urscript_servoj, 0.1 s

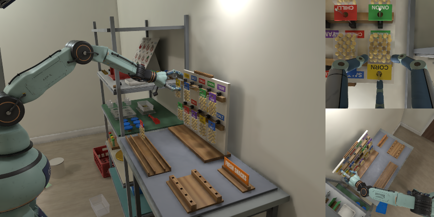R joints -20 50 65 74 -23 -126, 829 212 311, 93 -4 -37, 22 87 45, 74, tips 0 -38 147, 32 19 146, -51 30 147. Torso joints 312. Base. Camera 224 -1073 636, 35 88 -31, 93 -38 -4
servoj([-0.3535, 0.8777, 1.1307, 1.2868, -0.3963, -2.2025])
rq_move(122)
set_thumb([0.000, -0.038, 0.147])
set_index([0.032, 0.019, 0.146])
set_middle([-0.051, 0.030, 0.147])
set_torso([0.312])
set_base([0.000, 0.000, 0.0000])

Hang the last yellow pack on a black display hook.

servoj([-0.3492, 0.9064, 1.0829, 1.3236, -0.3878, -2.2450])
rq_move(149)
set_thumb([0.000, -0.033, 0.146])
set_index([0.028, 0.013, 0.144])
